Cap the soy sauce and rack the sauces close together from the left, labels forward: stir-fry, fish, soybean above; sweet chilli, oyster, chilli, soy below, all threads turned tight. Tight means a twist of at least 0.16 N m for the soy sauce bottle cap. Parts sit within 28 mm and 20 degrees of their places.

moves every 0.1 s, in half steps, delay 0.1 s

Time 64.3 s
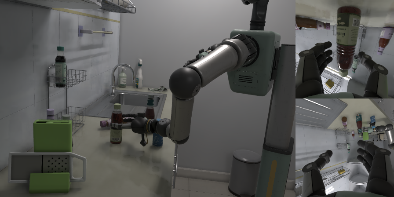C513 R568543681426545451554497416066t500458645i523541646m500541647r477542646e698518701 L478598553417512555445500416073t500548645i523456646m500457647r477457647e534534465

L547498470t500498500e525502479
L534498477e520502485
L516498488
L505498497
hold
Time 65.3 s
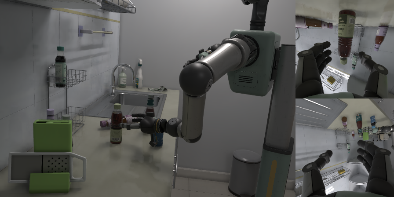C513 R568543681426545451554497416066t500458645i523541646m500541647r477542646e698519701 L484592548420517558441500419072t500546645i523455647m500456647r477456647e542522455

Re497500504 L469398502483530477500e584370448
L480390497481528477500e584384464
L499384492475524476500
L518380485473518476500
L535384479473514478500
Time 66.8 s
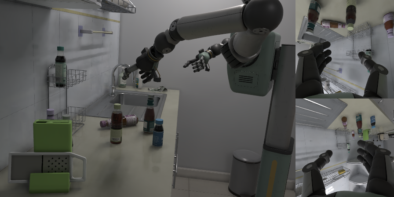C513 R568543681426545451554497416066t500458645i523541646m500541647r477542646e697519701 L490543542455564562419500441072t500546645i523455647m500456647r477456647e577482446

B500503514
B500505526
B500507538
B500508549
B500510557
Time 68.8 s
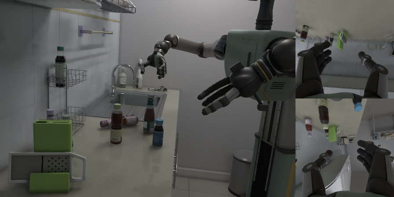C513 R507543588479545413597498475066t500458645i523541646m500541647r477542646e588519691 L545543433425564514481500402072t500546645i523455647m500456647r477456647e674482422

hold
hold
hold
R488510496496500499500t500498500i500502500m500502500r500501500
R469524489494502501500t500495500i500505500m500505500r500505500
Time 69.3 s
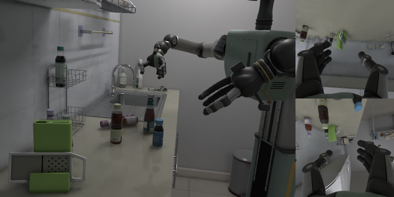C513 R507543588479545413597497475066t500458645i523541646m500541647r477542646e588518691 L544543433425564514481500402072t500546645i523455647m500456647r477456647e673482422

R442544479488502500500t500491500i500509500m500508500r500508500
R423564471484502500500t500489500i500511500m500511500r500511500
R416582465482502499500t500488500i500512500m500512500r500511500
R420592464482502501500t500491500r500508500
R434604468483504506500t500494500r500505500
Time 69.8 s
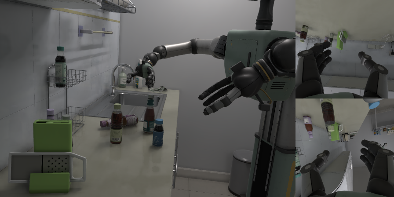C513 R488559581479533408597493475090t500446645i523554647m500554647r477553647e566511685 L544543433425564514481500402072t500546645i523455647m500456647r477456647e673482422

R449614474484506510500
R468616481484508514500e411542443
R482614485484508514500
R493588491486508512500
R499558494491506509500e481556475
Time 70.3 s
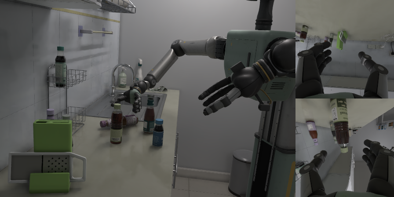C513 R477588575473518406596498472097t500442645i523557646m500557647r477557647e545522672 L544543433425564514481500402072t500546645i523455647m500456647r477456647e674482422

R502528498
hold
R502498500500502500500
hold
hold
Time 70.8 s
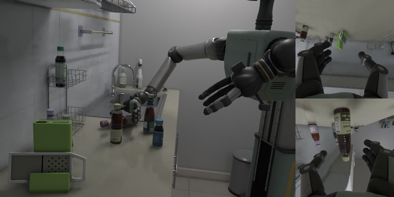C513 R477594574470514406595500469097t500442645i523557646m500557647r477557647e544527670 L545543433425564514481500402072t500546645i523455647m500456647r477456647e674482422

R498500488t500503500i500498500m500499500r500498500
R492500473500502500500t500507500i500494500m500495500r500495500e495516491
R487498452500506500500t500510500i500491500m500492500r500491500e486520482
R483500437500506500500t500510500i500489500m500489500r500489500
R483498437500506502500t500508500i500489500m500489500r500489500
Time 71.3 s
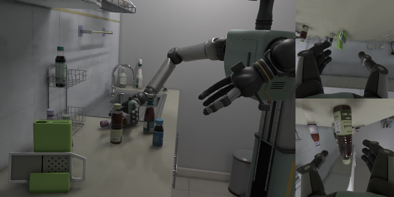C513 R474594566467514407594500467085t500449645i523550646m500551647r477551647e541530666 L544543433425564514481500402072t500546645i523455647m500456647r477456647e674481422

R485500451i500488500m500488500r500489500
R492500471500502500500t500505500i500488500m500488500r500488500
R497498490t500506500i500488500m500488500r500488500
R502498498t500507500i500488500m500488500r500488500
Rt500509500i500495500m500495500r500495500
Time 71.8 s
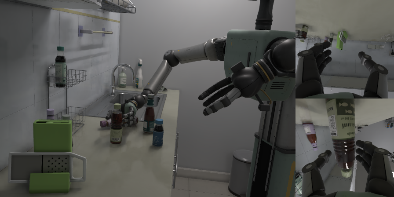C513 R471594557465514407594500465060t500457645i523534647m500534647r477534647e538532663 L544543433425564514481500402072t500546645i523455647m500456647r477456647e674481422

Rt500510500i500501500m500495500r500495500
Rt500511500m500496500r500497500
Rt500503499i500496499m500497499
Rt500511497i500490498m500490497r500493498
R502498502t500519495i500486498m500485496r500488497
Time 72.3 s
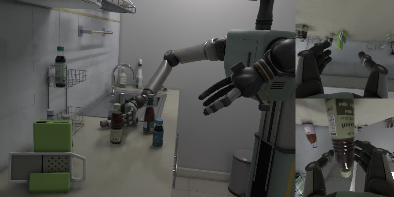C513 R471594557465514407594500465049t500464645i523532646m500531647r477529647e538532662 L544543433425564514481500402072t500546645i523455647m500456647r477456647e674481422

Rt500522494i500487498m500485497r500488497
R502496502t500524493i500486497m500484496r500488497
R502486502r500488497
R500472502
R491444505498502500500
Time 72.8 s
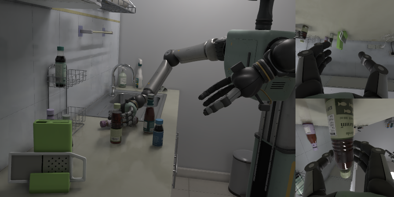C513 R471593557465514407594500465045t500466644i523529646m500528646r477525646e538530664 L544543433425564514481500402072t500546645i523455647m500456647r477456647e674481422

R480420509500504500500
R465400519500506500500
R454392526500506500500e513452522
R445388530500508500500e512452518
R441388532500512498500e512454516
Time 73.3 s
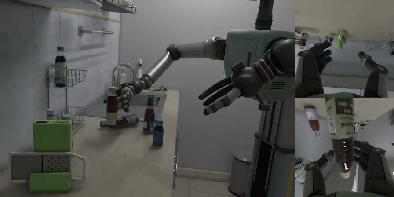C513 R462570562461514409592500460045t500466644i523529646m500528646r477525646e542519670 L544543433425564514481500402072t500546645i523455647m500456647r477456647e674481422

R437388533501516496500
R436390535501520496500
R440386534499522496500
R445384530499522496500
R447384529500524500500
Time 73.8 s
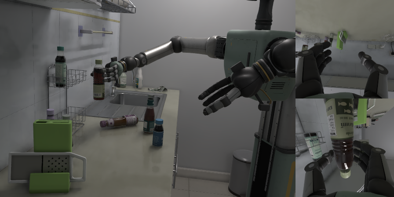C513 R445541571447516417584496446045t500466644i523529646m500528646r477525646e546509673 L544543433425564514481500402072t500546645i523455647m500456647r477456647e674482422

R445388530500524502500e497466495
R439406531501522504500e486464486
R433424531501522506500
R442454526501518506500
R459476518501512506500
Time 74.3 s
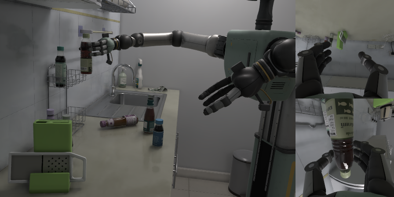C513 R428516579430514430571498430045t500466644i523529646m500528646r477525646e543502670 L544543433425564514481500402072t500546645i523455647m500456647r477456647e674482422

R482490512
hold
hold
R504496501
R500496500
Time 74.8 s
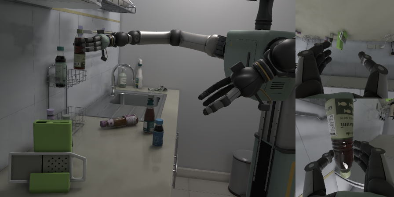C513 R424515581428513432568500427045t500466644i523529646m500528646r477525646e542502670 L544543433425564514481500402072t500546645i523455647m500456647r477456647e674481423

R490498501502500498500
R475500502
R455502506503500496500
R440508507505500495500
R443516506505500495500
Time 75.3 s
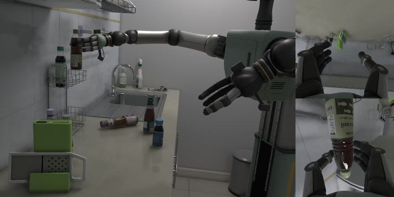C513 R416516582428516432569500427045t500466644i523529646m500528646r477525646e536501663 L544543433425564514481500402072t500546645i523455647m500456647r477456647e674482422

R455526504505500497500
R476538500
R492548499
R502548498
R504542499e489516490
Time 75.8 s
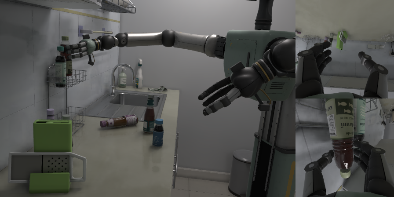C513 R407527582429520433569500427045t500466644i523529646m500528646r477525646e531505658 L544543433425564514481500402072t500546645i523455647m500456647r477456647e674481423

R505532497e495510493
R502524498e495510493
R502514498e495506493
R504506501
hold
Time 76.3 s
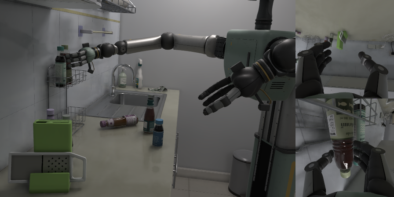C513 R407534581429519433569500427045t500466644i523529646m500528646r477525646e530507657 L544543433425564514481500402072t500546645i523455647m500456647r477456647e674481422

hold
hold
R500506500
Rt500517496i500490498m500489498r500492498
Rt500506499i500496499m500496499r500497499
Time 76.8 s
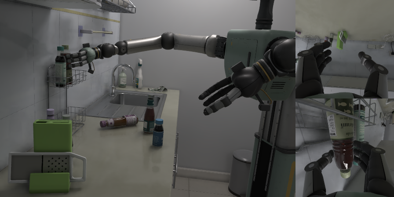C513 R407534581429519433569500427045t500466644i523529646m500528646r477525646e530507657 L545543433425564514481500402072t500546645i523455647m500456647r477456647e674481422

R502504502t500499500i500501500m500501500r500501500
hold
R502502502i500501500m500501500r500501500
R502500502t500500499
Rt500498500i500503500m500503500r500503500
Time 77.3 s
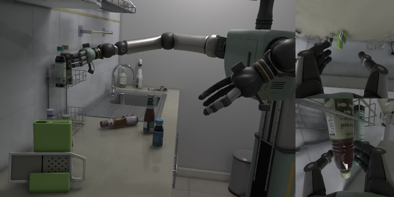C513 R407534581429520433569500427049t500463644i523531646m500530646r477528646e530507657 L544543433425564514481500402072t500546645i523455647m500456647r477456647e674481422

R507496505t500493500i500508500m500509500r500509500
R515494510t500491500i500510500m500511500r500513500
R527490522t500494500i500507500m500508500r500510500
R538490534t500498500
R545492541t500501500m500501500
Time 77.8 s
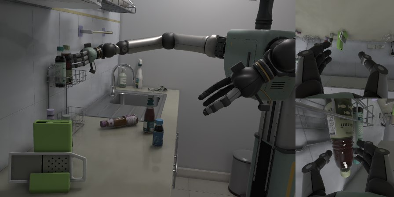C513 R411533584428520433568500427066t500456644i523540646m500540646r477539646e534506663 L544543433425564514481500402072t500546645i523455647m500456647r477456647e674481422

R547494541
R538496534
R527496524
R515498510
hold
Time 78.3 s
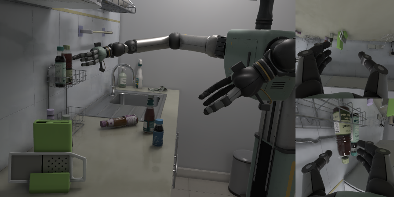C513 R420532593428520433568500427066t500457644i523540646m500540646r477540646e542507671 L544543433425564514481500402072t500546645i523455647m500456647r477456647e674481422

hold
hold
hold
hold
R504496501
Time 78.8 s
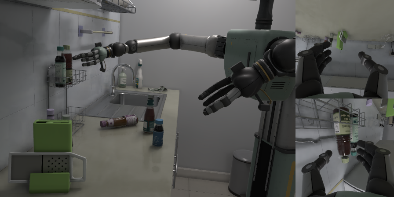C513 R420533593429520433569500427066t500457644i523540646m500540646r477540646e542507671 L544543433425564514481500402072t500546645i523455647m500456647r477456647e674481422

R504496501
hold
hold
R522500499503500492500t500497500i500504500m500504500r500504500
R545502498509500483500t500494500i500508500m500507500r500508500
R569512496515500470500t500491500i500510500m500510500r500511500
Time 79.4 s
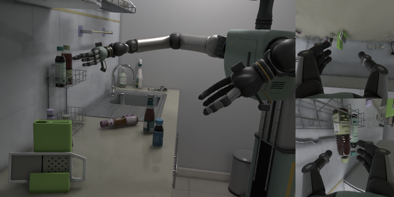C513 R423533593429524433569499427068t500456644i523542646m500542647r477542646e545505673 L544543433425564514481500402072t500546645i523455647m500456647r477456647e674481422

R588528493520498458500t500489500i500511500m500511500r500512500
R594552494528498449500t500488500i500512500m500512500r500512500e510466503
R585576498530496446500t500490500m500509500e486464484
R570594506532494444500
R556606516534494444500
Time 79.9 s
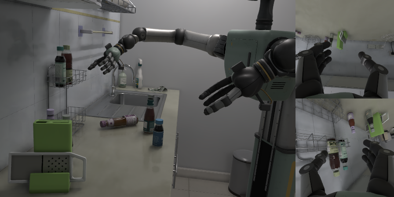C513 R445547592449563442567487427097t500442645i523557647m500557647r477557646e546498672 L545543433425564514481500402072t500546645i523455647m500456647r477456647e674481422

R546610533536494447500i500501500
R542608545538494447500
R539602554540496447500e430474413
R538598558542496450500
R535594554541496451500
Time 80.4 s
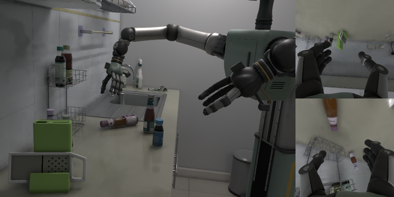C513 R457577604491594468562480424100t500440645i523558647m500558647r477558646e530493654 L544543433425564514481500402072t500546645i523455647m500456647r477456647e674482422

R532590543537498455500
R524568528529500468500
R518546515521500481500
R511522508511500492500
hold
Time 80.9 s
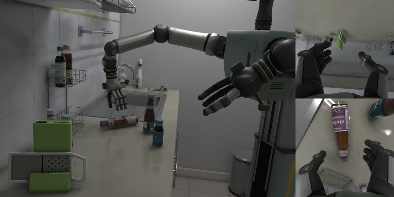C513 R464596612521598494557483420100t500440645i523558647m500558647r477558646e518499632 L544543433425564514481500402072t500546645i523455647m500456647r477456647e674481423

R504500503500500500500
hold
Rt500503500i500498500m500499500r500497500
R502508502t500506500i500495500m500495500r500494500
R506520503t500509500i500491500m500492500r500491500
